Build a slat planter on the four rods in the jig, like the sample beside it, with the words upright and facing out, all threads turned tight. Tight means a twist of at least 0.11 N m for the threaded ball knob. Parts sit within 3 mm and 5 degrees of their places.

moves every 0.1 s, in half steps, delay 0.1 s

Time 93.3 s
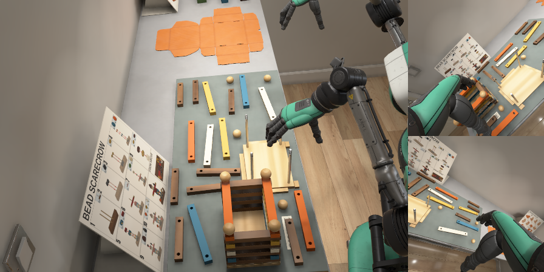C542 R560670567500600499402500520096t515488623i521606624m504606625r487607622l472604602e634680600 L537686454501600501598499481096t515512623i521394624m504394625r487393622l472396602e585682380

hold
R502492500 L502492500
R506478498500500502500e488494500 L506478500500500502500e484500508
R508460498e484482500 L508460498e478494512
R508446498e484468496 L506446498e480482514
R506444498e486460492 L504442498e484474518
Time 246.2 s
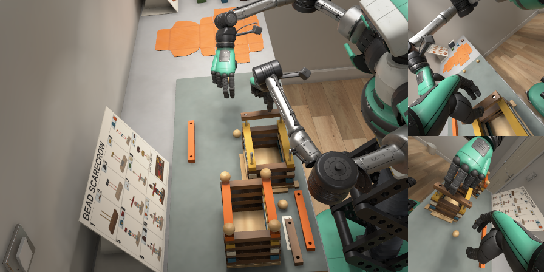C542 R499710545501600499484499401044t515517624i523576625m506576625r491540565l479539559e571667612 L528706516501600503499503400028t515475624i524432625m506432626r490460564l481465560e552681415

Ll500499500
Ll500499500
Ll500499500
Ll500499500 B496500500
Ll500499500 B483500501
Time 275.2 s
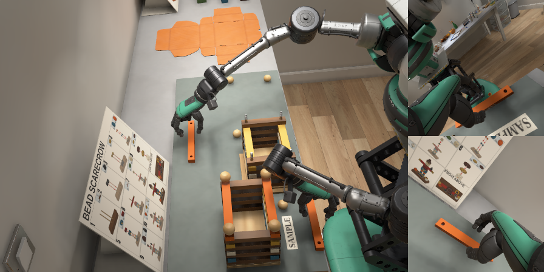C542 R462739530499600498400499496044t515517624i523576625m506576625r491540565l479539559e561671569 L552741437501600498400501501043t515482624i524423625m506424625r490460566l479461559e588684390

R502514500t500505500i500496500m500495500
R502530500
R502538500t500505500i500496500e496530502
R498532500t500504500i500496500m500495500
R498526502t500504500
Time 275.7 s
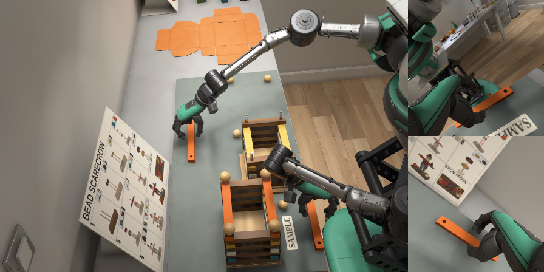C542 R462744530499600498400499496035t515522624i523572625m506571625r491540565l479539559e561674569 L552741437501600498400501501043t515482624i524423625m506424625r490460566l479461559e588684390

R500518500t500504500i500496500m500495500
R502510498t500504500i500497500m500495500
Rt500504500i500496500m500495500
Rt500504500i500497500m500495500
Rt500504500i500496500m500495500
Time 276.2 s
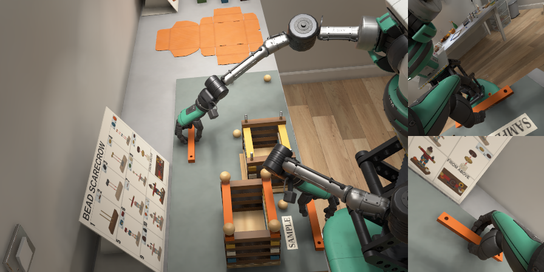C542 R462748530499600498400499496023t515527624i523567625m506564625r491540565l479539559e560678568 L552741437501600498400501501043t515482624i524423625m506424625r490460566l479461559e588684390

Rt500499500m500501500
Rt500499500i500496501m500501500
Ri500496500
Rt500502500i501500500m500499500
Rt501512497i500497498m500495498l500501499
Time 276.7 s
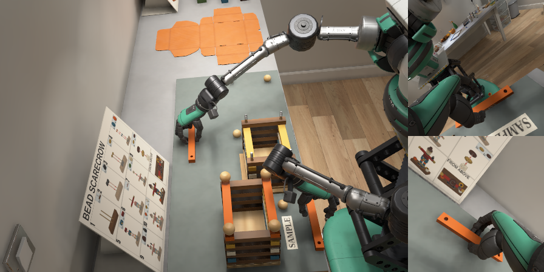C542 R462748530499600498400499496021t515527625i524562626m506564626r491540565l479539559e560678568 L552741437501600498400501501043t515482624i524423625m506424625r490460566l479461559e588684390

Rt502522493i499493497m500490496r499500497l500500498
Rt501520494i498491497l502497499
Rt501518494l502497500
Rt501517495
Rl501499502
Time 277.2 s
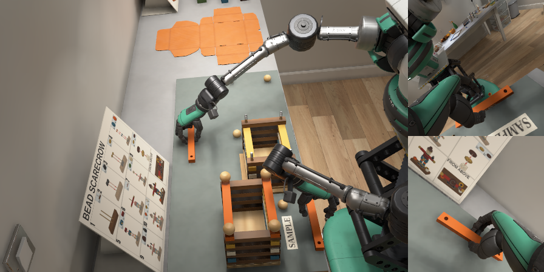C542 R462748530499600498400499496017t515530624i524562625m507562625r490540563l480537558e560678568 L552741437501600498400501501043t515482624i524423625m506424625r490460566l479461559e588684390

Rl501499502
hold
hold
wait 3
R510470494
R522442484
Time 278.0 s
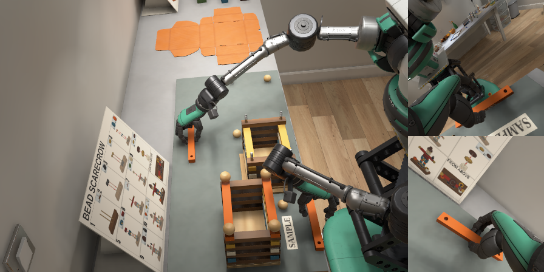C542 R462748530499600498400499496017t515530624i524562625m507562625r490540563l480535560e560678568 L552741437501600498400501501043t515482624i524423625m506424625r490460566l479461559e588684390

R546422466
R570424450
R582422442e522422522
R584424440e522428510
R582426440e524436506
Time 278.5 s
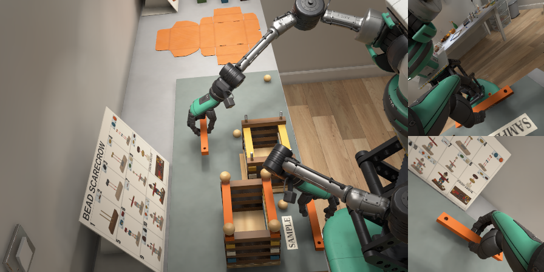C542 R477730519498600498400498496017t515530624i524562625m507562625r490540563l480535560e564662575 L552741437501600498400501501043t515482624i524423625m506424625r490460566l479461559e588684390

R582426440e524440500
R584424440
R584424438
R586432436
R584444438e520456480
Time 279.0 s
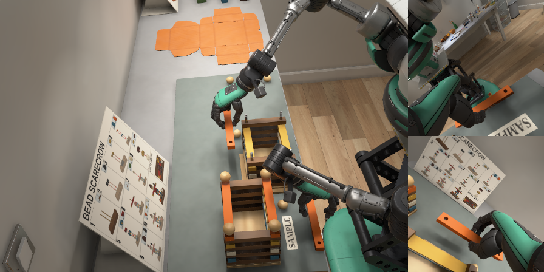C542 R498711504498600498400498496017t515530624i524562625m507562625r490540563l480535560e571647575 L552741437501600498400501501043t515482624i524423625m506424625r490460566l479461559e588684390

R568474450500502498500e514468478
R546502466
R522514484
hold
hold
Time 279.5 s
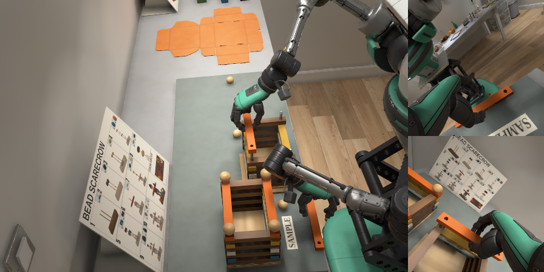C542 R511708495499600498400499497017t515530624i524562625m507562625r490540563l480535560e573641571 L552741437501600498400501501043t515482624i524423625m506424625r490460566l479461559e588684390

hold
hold
R502504500500500502500
R502510500500500506500
R502512500500500508500
R502510500
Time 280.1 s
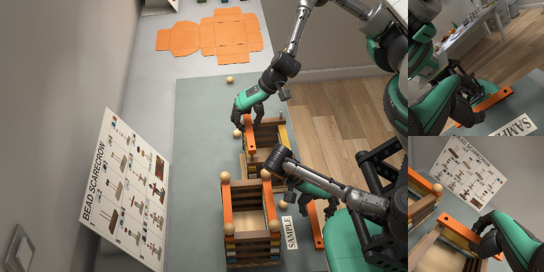C542 R511709495498600498400497497017t515530624i524562625m507562625r490540563l480535560e573641572 L552741437501600498400501501043t515482624i524423625m506424625r490460566l479461559e588684390

R502510500
R502512502
R502514502
R500512502
R502512500
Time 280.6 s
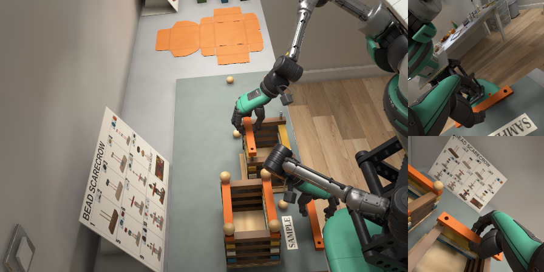C542 R511712495495600498400495497017t515530624i524562625m507562625r490540563l480535560e573642572 L552741437501600498400501501043t515482624i524423625m506424625r490460566l479461559e588684390

R502512500
R502510498
R502506498
R502504498
R502504498
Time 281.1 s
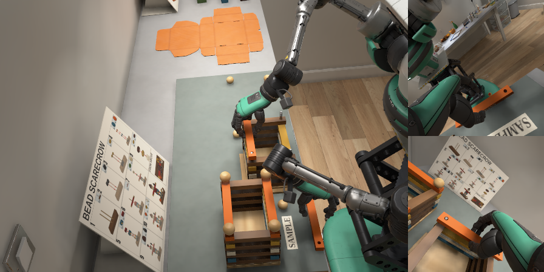C542 R511715495495600498400495497017t515531624i524562625m507562625r490540563l480535560e572643571 L552741437501600498400501501043t515482624i524423625m506424625r490460566l479461559e588684390

R502506500
R500510500500500496500
R500512500500500494500
R498512500500500494500e498500492
Re500498496
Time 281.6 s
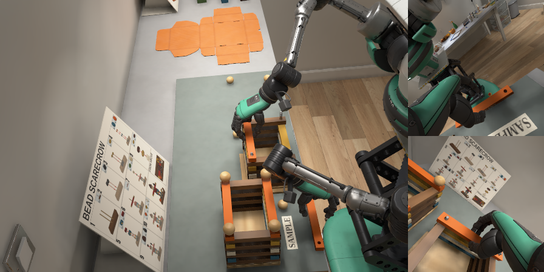C542 R511717495498600498400498497017t515531624i524563625m507562625r490540563l480535560e571644571 L552741437501600498400501501043t515482624i524423625m506424625r490460566l479461559e588684390

R500502500
hold
hold
hold
hold
R500498502t501511497i499494498m500494498 L502500512i500501500e492490506
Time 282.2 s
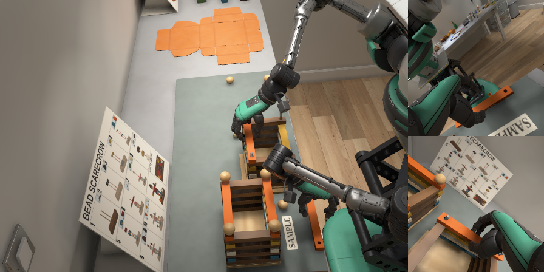C542 R510718495499600498400499497017t515530624i524562625m507562625r490540563l480535560e571644570 L552741437501600498400501501043t515482624i524423625m506424625r490460566l479461559e588684390

R500496502t500503500i500499500m500499500 L502500524500500502500e488482510
R500494502t500499500i500501500m500501500 L502498520e490486508
R500490500t500499500i500502500m500502500
R502476502t500499500i500502500m500502500
R504456510500496500500t500498500i500503500m500502500
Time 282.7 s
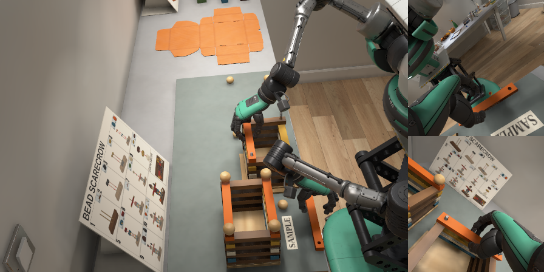C542 R510717495499600498400499497021t515528625i524564625m507564626r490540563l480535560e571644571 L552741440500600498400500501043t515482624i524424625m506424625r490460566l479461559e587682391

R512446554500480500500t500494500i500506500m500507500r500500501l500501500e532486570
R522448600500466498500t500489500i500511500m500511500r500500502l499502499e552496620
R526458622500458498500i500509500l499502499e564516640 L500498504
R526472620500458500500r500500502l500502499e566534628
R524492614500460500500t500498500l500502500e566552616
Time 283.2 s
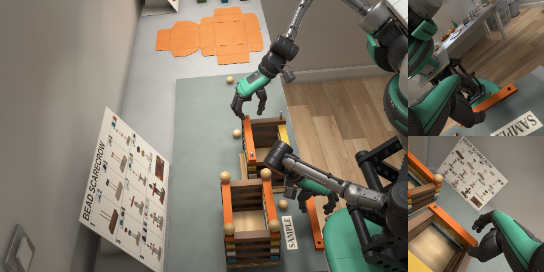C542 R514705511499600498403499478040t515519625i524574625m507575626r490540564l479537559e581643591 L552741440500600498400500501043t515482624i524424625m506424625r490460566l479461559e587681391

R524506610500462500500e568562604
R524516612502460498500l500501501e568568590
R524516614502460498500e570568576
R526518614500460498500e570570564
R524518610500462500500e566564550
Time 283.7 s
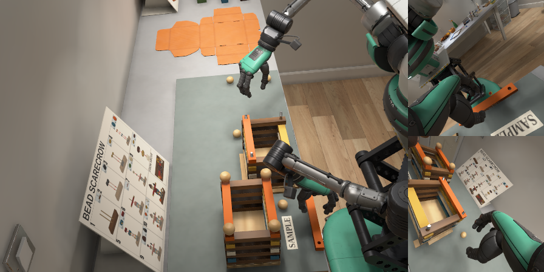C542 R520707543500600498418498443044t515517625i524576625m507576626r490540566l479539560e602662619 L552741440500600498400500501043t515482624i524424625m506424625r490460566l479461559e587681391

R520514592502468500500
R514510566502476500500
R508504534502486500500
R502500512
hold
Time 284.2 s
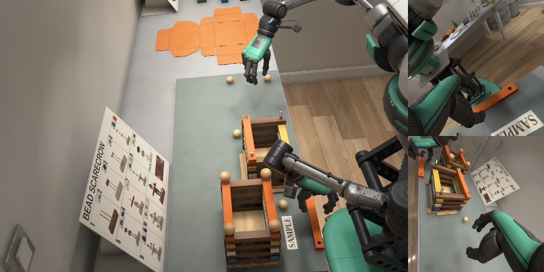C542 R524710560499600498432498427044t515517625i524576625m507576626r490540566l479539560e610670625 L552741440500600498400500501043t515482624i524424625m506424625r490460566l479461559e587681391

R500500500500500498500
hold
hold
L500514500t500498500i500502500m500502500
L500528500t500496500i500504500m500505500
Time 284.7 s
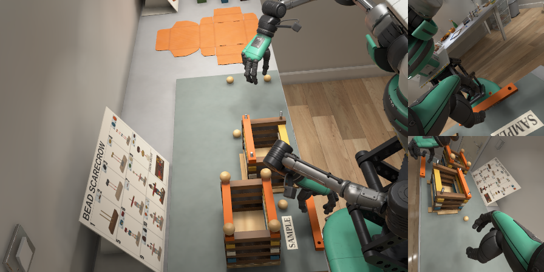C542 R524710561500600498432499427044t515517625i524576625m507576626r490540566l479539560e610670625 L552741440500600498400500501043t515482624i524424625m506424625r490460566l479461559e587681391

L500536500
L498534500t500496500i500504500m500505500
L500528498t500497500i500504500m500505500
L500520500t500497500i500504500
L500510500t500497500i500504500m500504500
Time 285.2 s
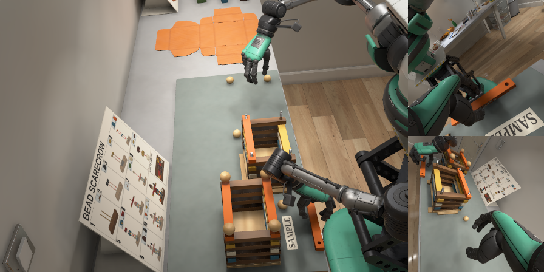C542 R524710560500600498432499427044t515517625i524576625m507576626r490540566l479539560e610670625 L552749440501600498400501501032t515477624i524430625m506431625r490460566l479461559e586684392

Lt500497500i500504500m500504500
Lt500496500i500504500m500504500
Lt500496500i500504500m500505500
Lt500496500i500504500m500505500
Lt500496500i500504500m500502500
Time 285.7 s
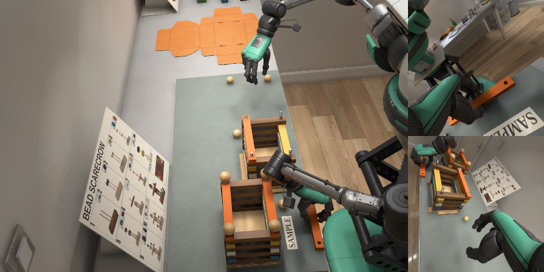C542 R524710560500600498432499427044t515517625i524576625m507576626r490540566l479539560e610670625 L552750440500600498400500501021t515473624i524436625m506437625r490460566l479461559e586685392

Lt500501500i500504500m500499500
Lt500494499i499502500m500503499r500500499
Lt501484496i499505498m500508497r500500497l500499498
Lt502475491i498510496m500512495l501500497
Lt503474491i498511496m500512495r500500497l501500497
